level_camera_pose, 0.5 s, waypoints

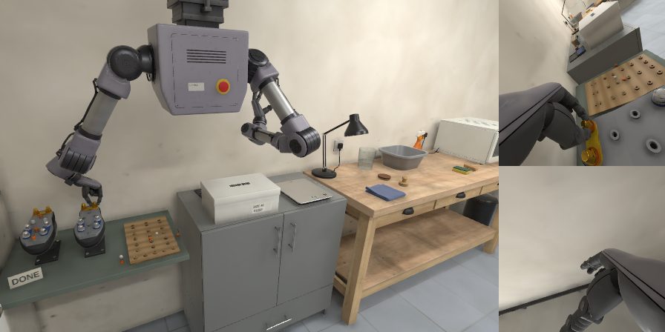R 103 149 1405, 64 -68 35, -73 -41 55, 96, tips 15 -12 123, 26 105 124, 5 106 125, -16 106 122, -40 102 103. L -684 624 1164, -1 100 0, -73 -1 -68, 3, tips 14 -33 124, 21 -58 126, 5 -45 63, -12 -42 56, -28 -40 51. Base. Camera 813, 1 34 94, 100 -3 0
R526537601564432535427459555096t500500500i500500500m500500500r500500500l500500500 L329656541499600500427499432003t500500500i500500500m500500500r500500500l500500500 B500500500

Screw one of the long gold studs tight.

L330656541500600500404500528000t502485495i499515494l500501501
